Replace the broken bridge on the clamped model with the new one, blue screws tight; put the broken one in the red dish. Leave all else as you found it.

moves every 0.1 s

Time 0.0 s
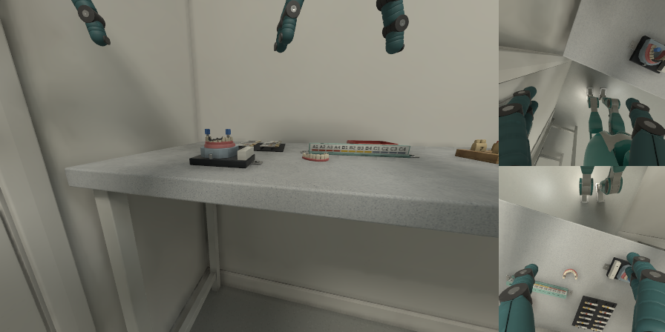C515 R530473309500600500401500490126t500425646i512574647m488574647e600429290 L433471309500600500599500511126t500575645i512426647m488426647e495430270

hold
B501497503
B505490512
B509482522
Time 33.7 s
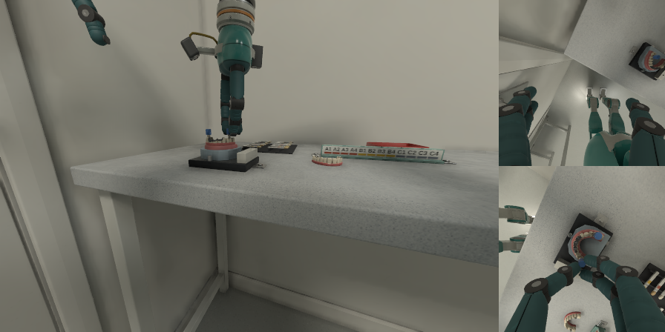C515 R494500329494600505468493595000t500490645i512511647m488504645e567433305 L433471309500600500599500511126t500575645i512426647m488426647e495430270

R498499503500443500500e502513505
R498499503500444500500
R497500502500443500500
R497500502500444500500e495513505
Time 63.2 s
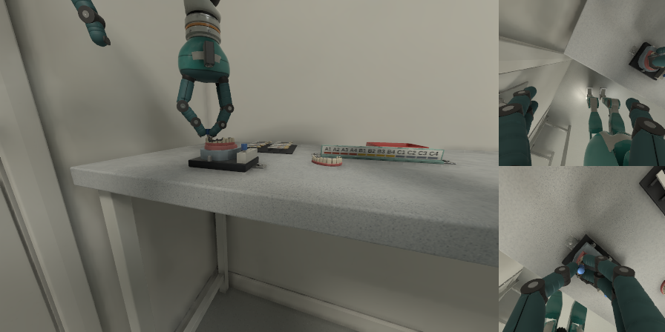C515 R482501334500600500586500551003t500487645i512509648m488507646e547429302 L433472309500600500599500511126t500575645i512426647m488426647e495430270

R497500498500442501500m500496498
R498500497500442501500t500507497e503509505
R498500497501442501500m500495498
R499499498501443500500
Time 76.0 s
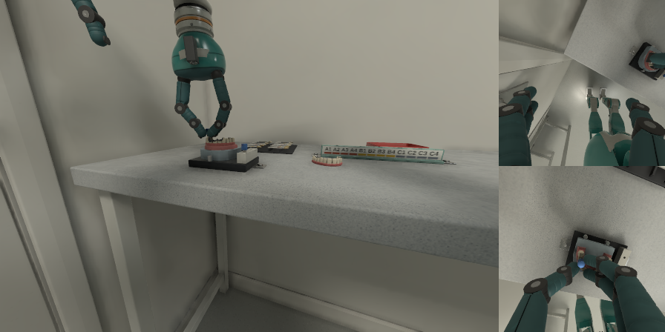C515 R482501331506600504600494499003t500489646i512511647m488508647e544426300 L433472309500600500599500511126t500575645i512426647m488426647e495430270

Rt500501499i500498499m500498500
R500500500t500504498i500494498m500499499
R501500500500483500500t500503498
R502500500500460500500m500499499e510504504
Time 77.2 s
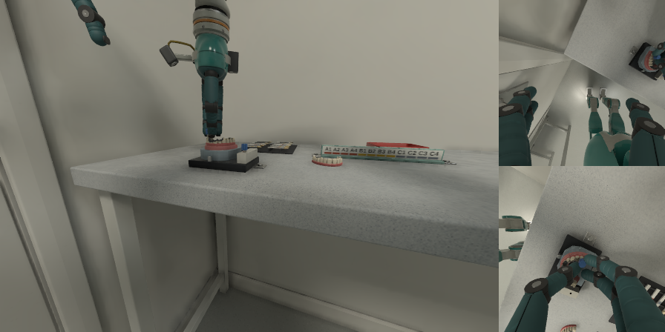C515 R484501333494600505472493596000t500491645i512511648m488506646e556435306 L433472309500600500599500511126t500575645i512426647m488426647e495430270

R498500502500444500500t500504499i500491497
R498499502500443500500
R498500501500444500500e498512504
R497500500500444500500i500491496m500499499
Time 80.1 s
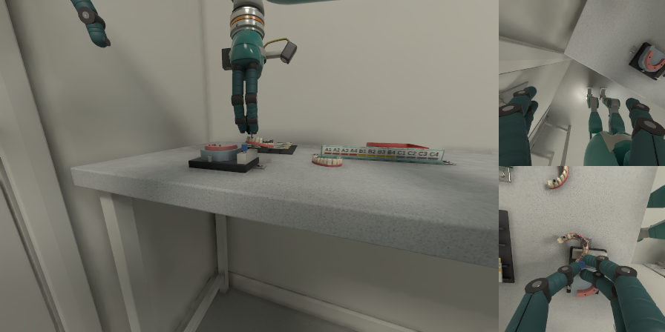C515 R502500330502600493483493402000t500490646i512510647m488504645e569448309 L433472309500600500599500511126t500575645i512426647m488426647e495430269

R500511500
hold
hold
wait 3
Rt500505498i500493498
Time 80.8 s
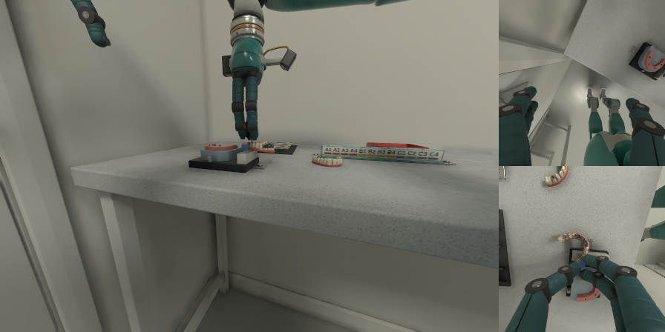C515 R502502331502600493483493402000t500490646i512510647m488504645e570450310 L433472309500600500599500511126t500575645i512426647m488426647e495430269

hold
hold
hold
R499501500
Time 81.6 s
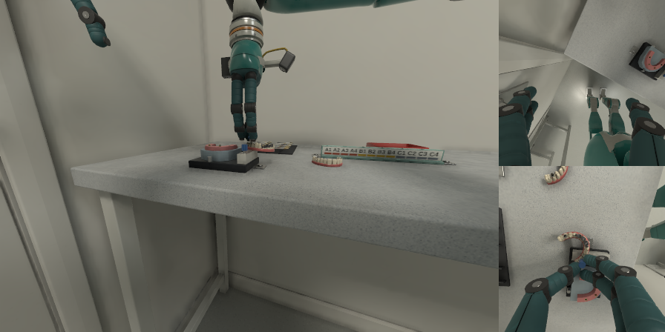C515 R501503331502600493483493402000t500490646i512510647m488504645e569450310 L433472309500600500599500511126t500575645i512426647m488426647e495430269

R500505500
R500500500
hold
hold
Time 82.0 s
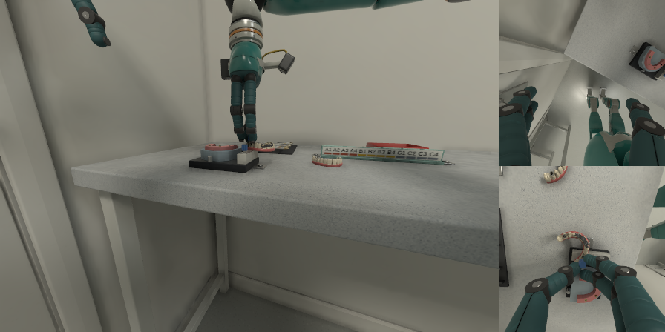C515 R501503331502600493483493402000t500491646i512510648m488504645e569450310 L433472309500600500599500511126t500575645i512426647m488426647e495430269

hold
hold
hold
hold
R500502500
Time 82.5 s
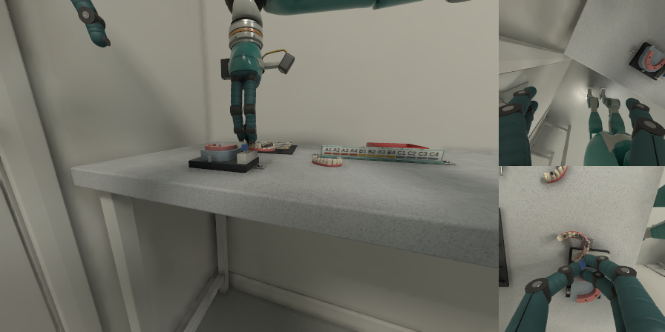C515 R501503331502600493483493402000t500491646i512510648m488504645e569450310 L433472309500600500599500511126t500575645i512426647m488426647e495430269

R500504500
R500500500
hold
hold
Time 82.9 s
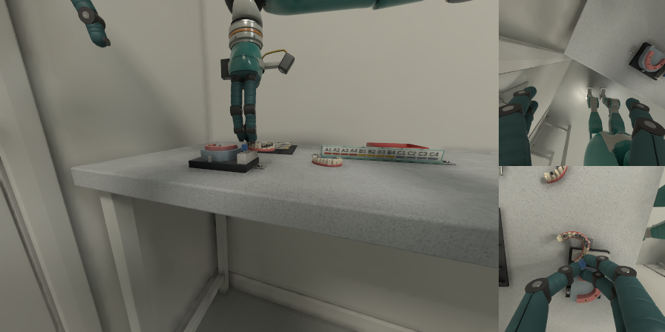C515 R501504331502600493483493402000t500491645i512510648m488504645e569451310 L433472309500600500599500511126t500575645i512426647m488426647e495430269

hold
hold
hold
R501498500
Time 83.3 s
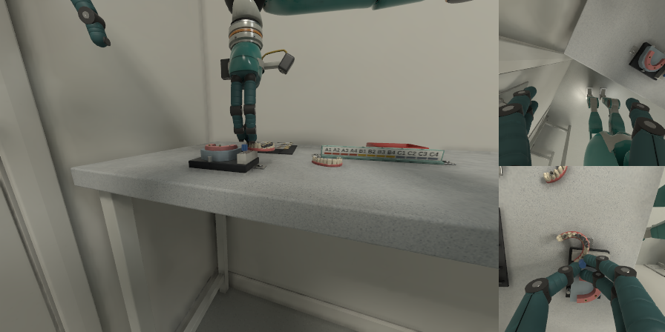C515 R501504331502600493483493402000t500491645i512510648m488504645e569451310 L433472309500600500599500511126t500575645i512426647m488426647e495430269

R501496500
hold
R500498500
Rt500504498i500492496
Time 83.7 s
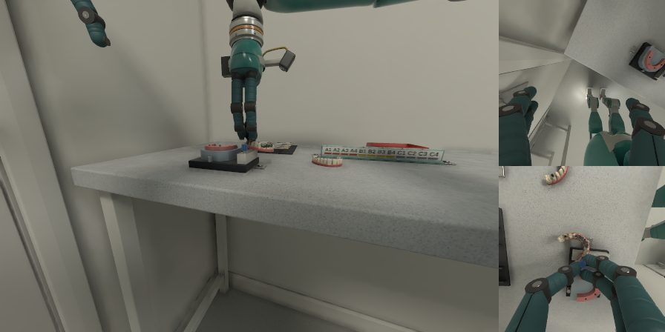C515 R501502331502600493483493402000t500491646i512510648m488504645e569450310 L433472309500600500599500511126t500575645i512426647m488426647e495430269

hold
hold
hold
hold
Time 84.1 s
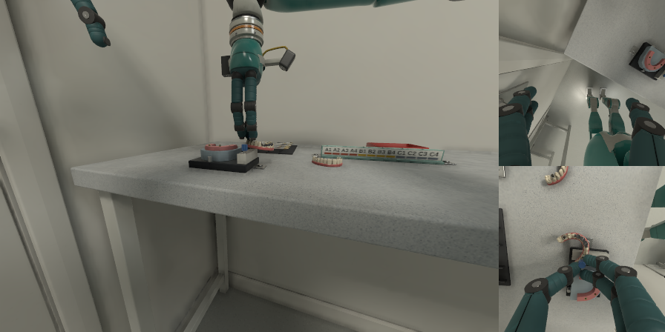C515 R501502331502600493483493402000t500490645i512510647m488504645e569450310 L433472309500600500599500511126t500575645i512426647m488426647e495430269

hold
R501500501
R502500501
hold
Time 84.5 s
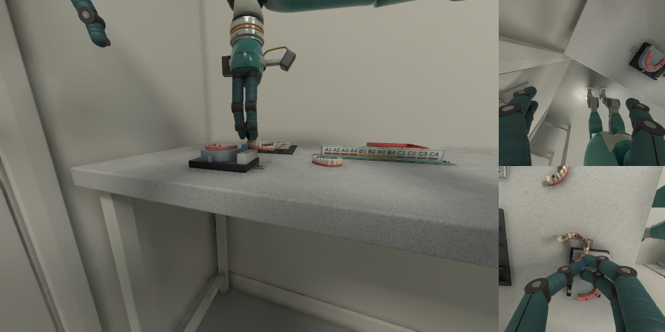C515 R501502331502600493483493402000t500490645i512510647m488504645e570450310 L433472309500600500599500511126t500575645i512426647m488426647e495430269

R501500500
hold
hold
hold
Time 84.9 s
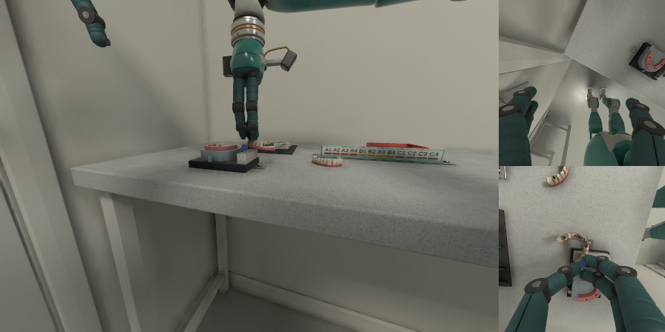C515 R502502331502600493483493402000t500490645i512510647m488504645e570450310 L433472309500600500599500511126t500575645i512426647m488426647e495430269

hold
hold
hold
R499500499
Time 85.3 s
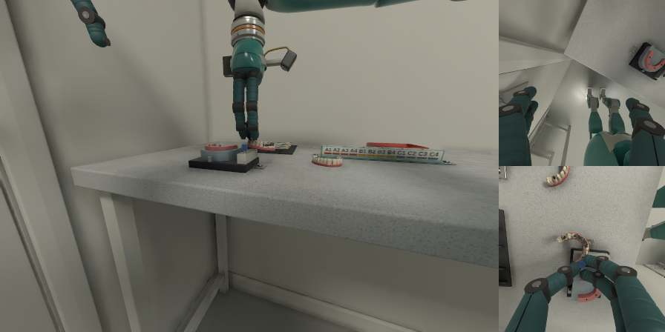C515 R502502331502600493483493402000t500490645i512510647m488504645e570450310 L433472309500600500599500511126t500575645i512426647m488426647e495430269

R497501499
R497502499
R499504500
R500505500
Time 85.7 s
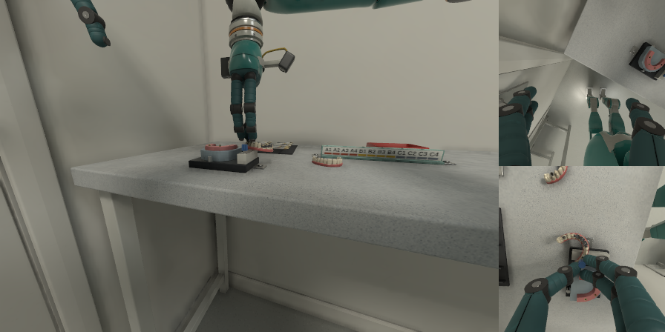C515 R501503331502600493483493402000t500490645i512510647m488504645e569451310 L433472309500600500599500511126t500575645i512426647m488426647e495430269

R500505500
R500499500
hold
hold
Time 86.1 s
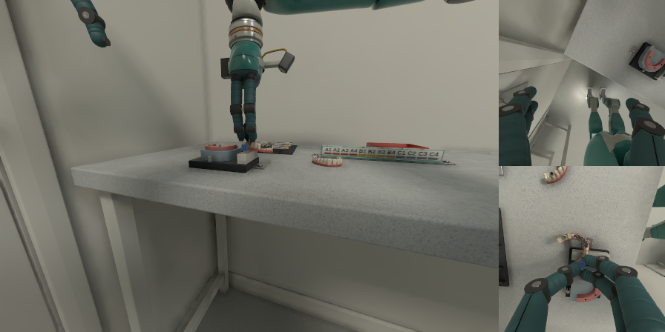C515 R501503331502600493483493402000t500490645i512510647m488504645e569451310 L433472309500600500599500511126t500575645i512426647m488426647e495430269

hold
hold
hold
hold
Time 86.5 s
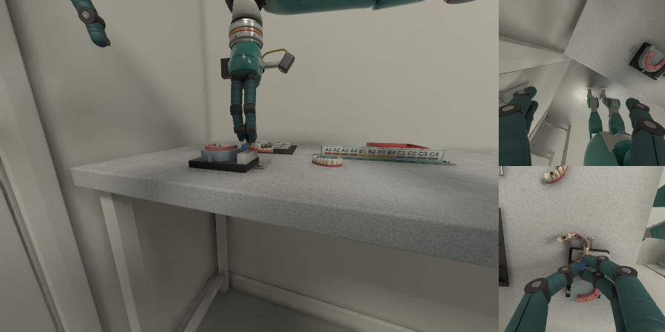C515 R501503331502600493483493402000t500490645i512510647m488504645e569451310 L433472309500600500599500511126t500575645i512426647m488426647e495430269

R500499500
R500497500
R501497500
R502499500
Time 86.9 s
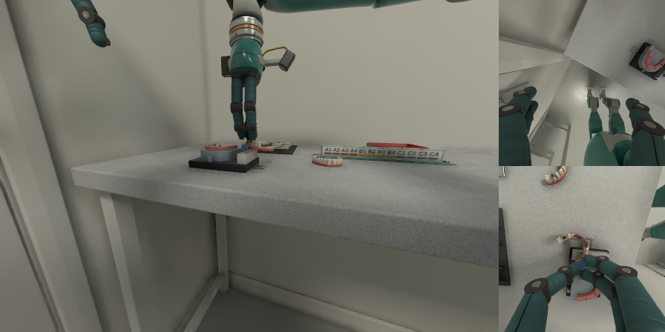C515 R501502331502600493483493402000t500490645i512510647m488504645e569450310 L433472309500600500599500511126t500575645i512426647m488426647e495430269

hold
hold
hold
R506497497
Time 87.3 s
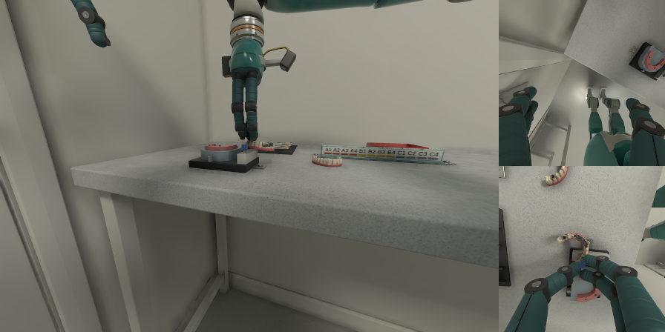C515 R501502331502600493483493402000t500490645i512510647m488504645e570450310 L433472309500600500599500511126t500575645i512426647m488426647e495430269

R513494493
R516495490
R517498487
R515501485
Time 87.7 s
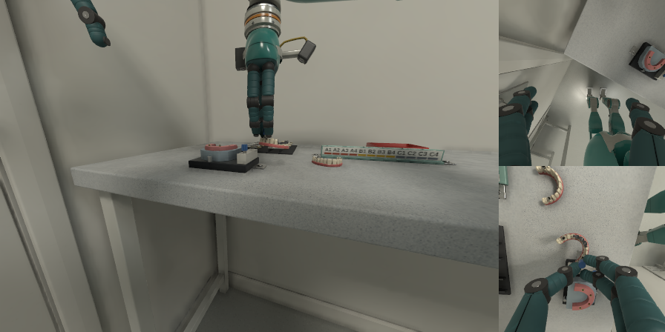C515 R509501325502600493483493402000t500490645i512510647m488504645e577450308 L433472309500600500599500511126t500575645i512426647m488426647e495430269

R513502484
R510503482
R507504481e510497496
R505506482
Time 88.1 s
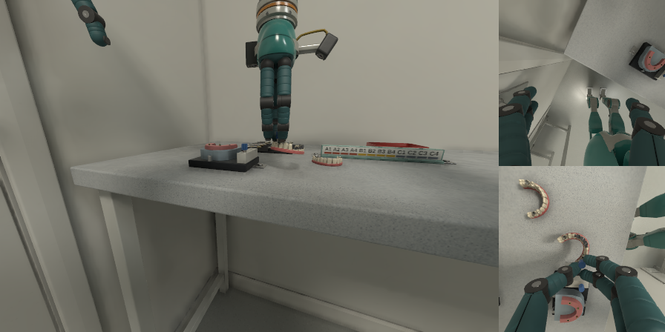C515 R513502318502600493483493402000t500490645i512510647m488504645e583449307 L433471309500600500599500511126t500575645i512426647m488426647e495429270

R503507485
R502508489
R501510493
R501509497
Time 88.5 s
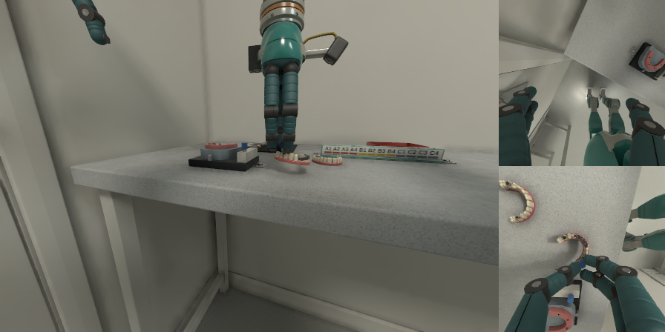C515 R513506313502600493483493402000t500490645i512510647m488504645e585450306 L433471309500600500599500511126t500575645i512426647m488426647e495429269

R501507499
hold
hold
hold
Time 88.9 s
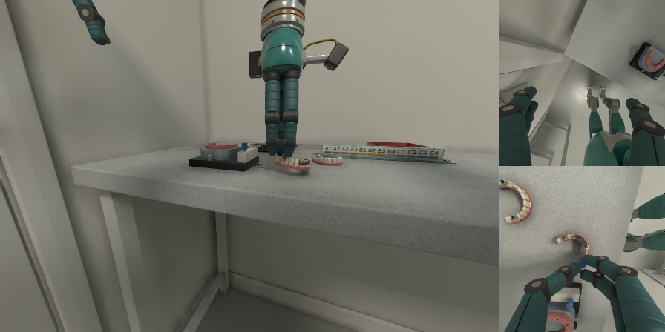C515 R514507313502600493483493402000t500490645i512510647m488504645e585451306 L433471309500600500599500511126t500575645i512426647m488426647e495429269

hold
R500501501
R500502501
R500503500
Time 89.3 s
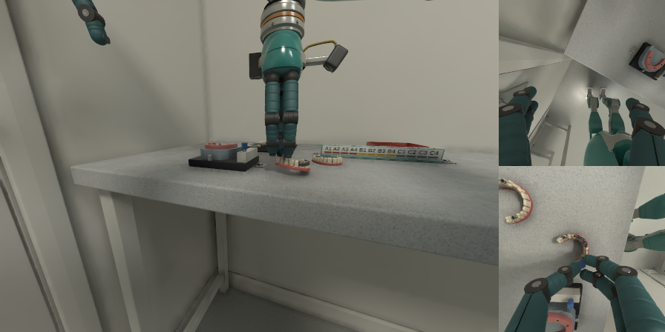C515 R514508313502600493483493402000t500490645i512510647m488504645e585451306 L433471309500600500599500511126t500575645i512426647m488426647e495429269

R499503499
R499503499
R500504500
R500504500
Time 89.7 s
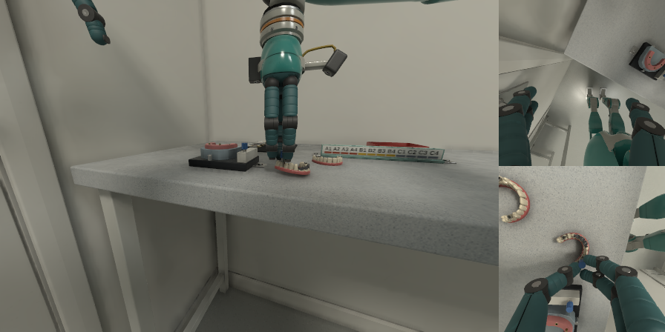C515 R514509313503600492483493402000t500490645i512510647m488504645e585452306 L433471309500600500599500511126t500575645i512426647m488426647e495429269

R500503500
hold
hold
hold
R500497500
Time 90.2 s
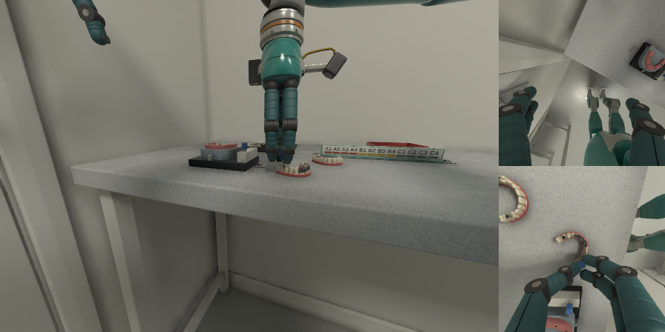C515 R513510313503600492483493402000t500490645i512510647m488504645e585452307 L433471309500600500599500511126t500575645i512426647m488426647e495429269

R500494500
R500492500
R500493500
R500493500
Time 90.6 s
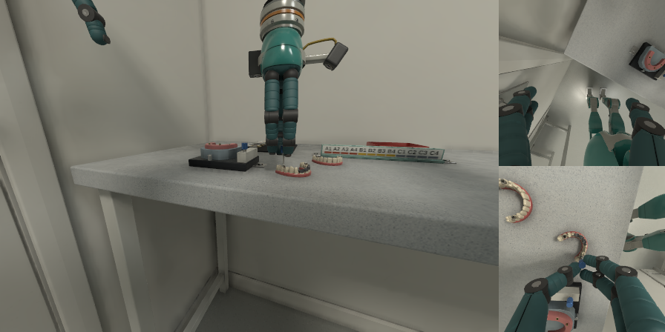C515 R513507313502600492483493402000t500490645i512510647m488504645e585451306 L433471309500600500599500511126t500575645i512426647m488426647e495429269

R500493500
hold
hold
hold
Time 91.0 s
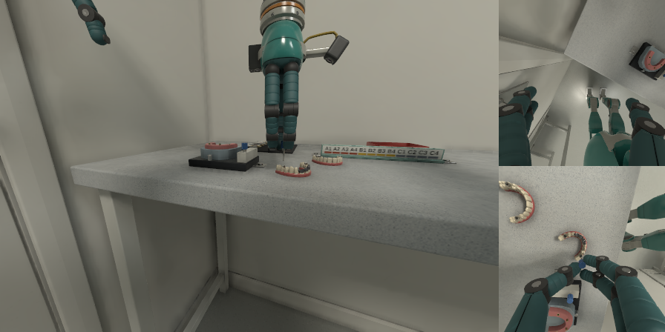C515 R513505313502600493483493402000t500490645i512510647m488504645e585450306 L433471309500600500599500511126t500575645i512426647m488426647e495429269

R496489506
R491480513
R485483521500501499500e480491504
R482491527500502499500e476493505
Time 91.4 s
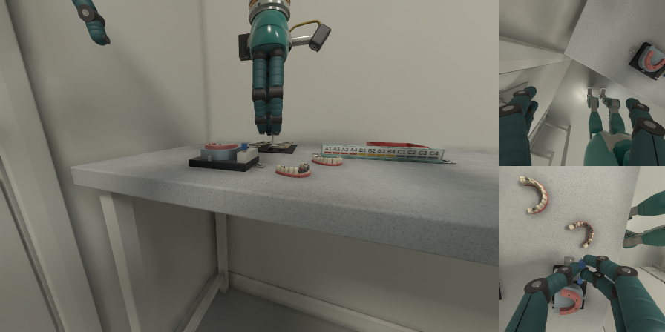C515 R510500319503600492482493402000t500490645i512510647m488504645e580448307 L433471309500600500599500511126t500575645i512426647m488426647e495429270

R480498529500502499500
R481502527500502500500
R487507519
R494510510
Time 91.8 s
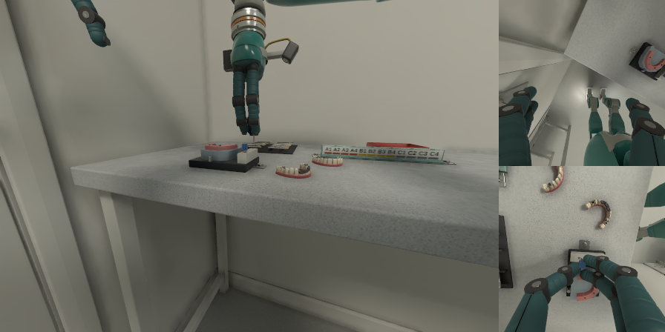C515 R502501330503600492480493402000t500490645i512510647m488504645e570449309 L433472309500600500599500511126t500575645i512426647m488426647e495430269

R498508503501500500500
R499503500
hold
hold
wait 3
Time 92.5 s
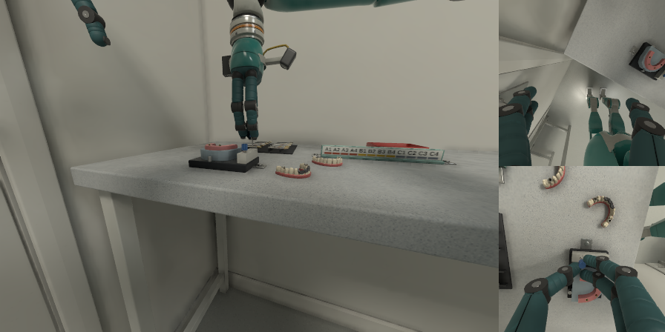C515 R502502330503600493480493402000t500490645i512510647m488504645e569450310 L433472309500600500599500511126t500575645i512426647m488426647e495430269

R499500501
hold
R498501501
R499503501
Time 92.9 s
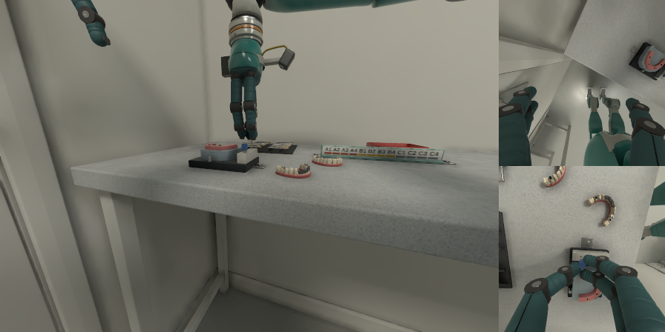C515 R501502331503600493480493402000t500490645i512510647m488504645e569450310 L433472309500600500599500511126t500575645i512426647m488426647e495430269

R500505500
R500505500
R500505500
R500505500
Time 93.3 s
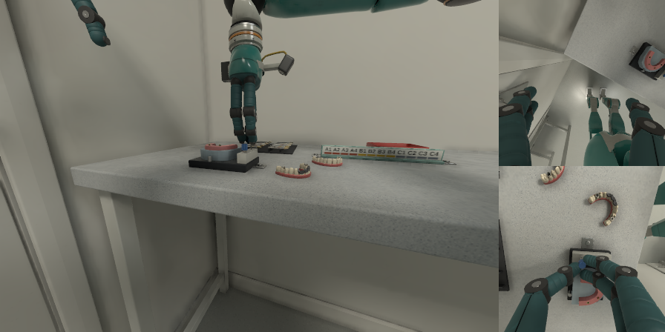C515 R501505331503600493480493402000t500490645i512510647m488504645e569451310 L433472309500600500599500511126t500575645i512426647m488426647e495430269

R500505500
R500505500
hold
R500501500
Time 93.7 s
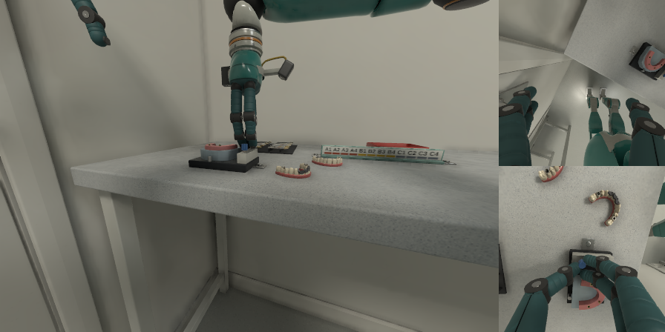C515 R501506331503600493480493402000t500490645i512510647m488504645e569452310 L433472309500600500599500511126t500575645i512426647m488426647e495430269

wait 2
Rt500502499i500496499
Rt500501500i500499500
Rt500498500i500501500m500502500
Rt500497500i500503500m500503500
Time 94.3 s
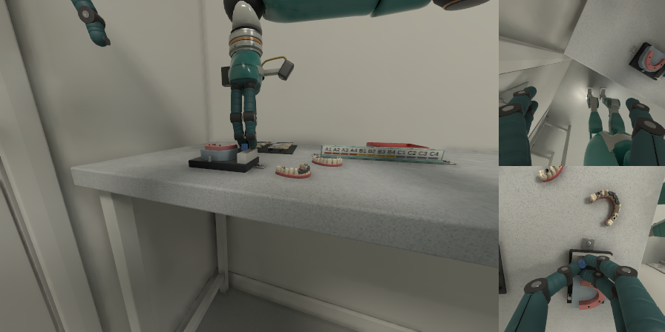C515 R501506331503600493480493402001t500489646i512511647m488504645e569452310 L433472309500600500599500511126t500575645i512426647m488426647e495430269

Rt500496499i500504499m500505500
hold
Rt500498500i500502500m500505501
Rm500505501
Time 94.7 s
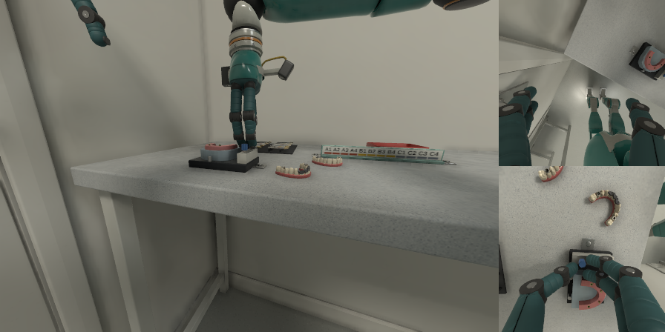C515 R501506331503600493480493402009t500486645i512515646m488509645e569452310 L433472309500600500599500511126t500575645i512426647m488426647e495430269

R500495500t500499500m500505501
R501487499t500499500m500504501
R505482496500504500500t500491500i500508500m500511501
R512484490501510500500t500483501i500516500m500518501
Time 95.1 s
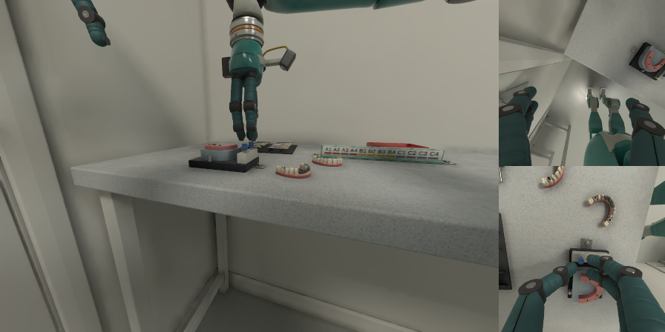C515 R502502330503600493477493403015t500483645i512516647m488515646e570450310 L433472309500600500599500511126t500575645i512426647m488426647e495430269

R521490483502523500500t500476501i500523500m500524501e528489492
R529497477503541500500t500476500i500524500m500524500e540487487
R532502474504550500500e542487484
R531504474504550500500e537489483
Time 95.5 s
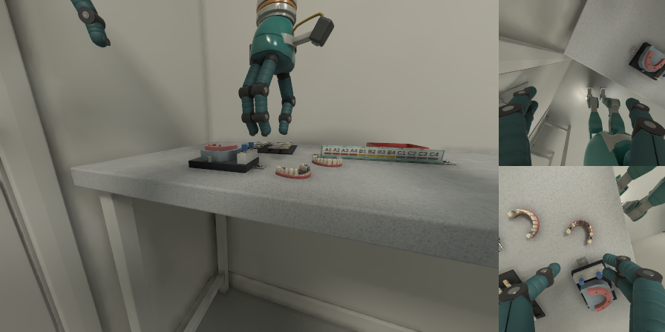C515 R513500321500600497431498428067t500457646i512541647m488541647e585445305 L433472309500600500599500511126t500575645i512426647m488426647e495430269

R523507480503539499500
R513511489501521499500m500502500
R505510496500508500500
R502506499
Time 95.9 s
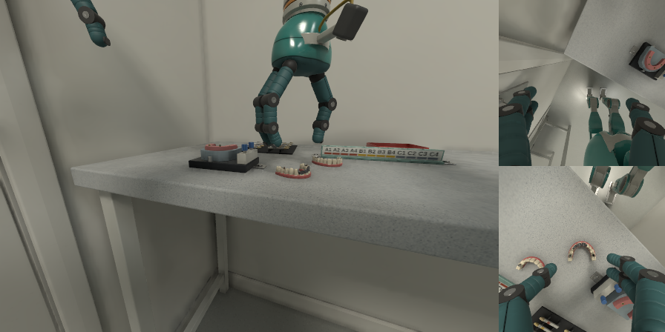C515 R520504315500600501409500459073t500454645i512545647m488544647e593444301 L433472309500600500599500511126t500575645i512426647m488426647e495430269

hold
hold
hold
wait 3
R499509500499501499500t500502500i500499500m500498500
